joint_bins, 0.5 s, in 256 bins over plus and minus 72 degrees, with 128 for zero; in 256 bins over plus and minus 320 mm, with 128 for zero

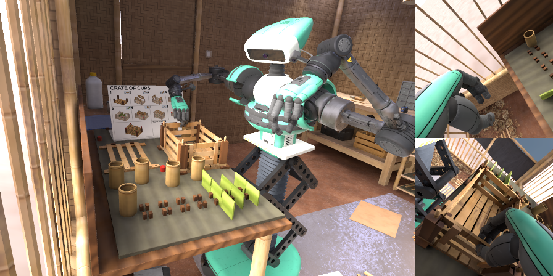R joints 80 100 -77 123 127 -72 -73, 325 -306 138, -2 2 -100, 4 100 2, 1, tips 15 39 123, 22 55 122, 5 55 125, -10 40 66, -21 39 60. L joints -22 80 70 120 89 -95 21, 385 405 335, 0 0 -100, -100 1 0, 24, tips 15 -27 125, 23 -67 125, 6 -66 125, -10 -40 66, -21 -39 59. Torso joints 241. Base. Camera 870 859 512, -48 -81 -32, -87 49 8

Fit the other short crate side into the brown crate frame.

126 127 126 128 127 131 126 0 128 128 128 128 128 128 128 128 128 128 128 128 128 128 128 128 128 128 128 128 128 128 64 128 128 128 128 128 128 128 128 128 128 128 128 128 128 128 128 128 128 128
